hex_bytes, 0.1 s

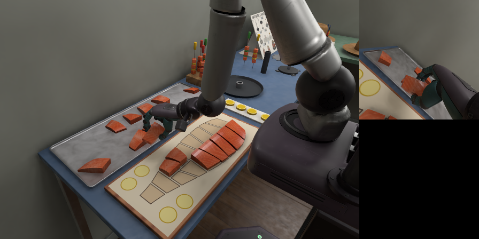R -71 478 607, -31 94 15, -83 -34 43, 37, tips 15 19 124, 23 71 125, 6 72 126, -10 41 61, -21 40 55. Base. Camera 571, 1 57 82, 100 -2 0

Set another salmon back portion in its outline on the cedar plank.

79C7AC7DD834759990C3C800800800800800800800800800800800800800800800800800800
